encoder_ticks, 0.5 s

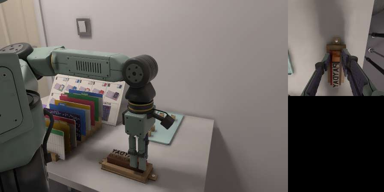R joints -56 106 73 141 68 88 1, 501 -94 57, 1 0 -100, -100 -3 -1, 31. Torso joints 556. Base. Camera 116 -279 387, 86 40 -33, 42 -91 0
1415,3251,2882,3651,2821,3048,2059,31,556,0,0,2048

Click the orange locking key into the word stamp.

1407,3272,2815,3632,2769,3076,2067,32,556,0,0,2048
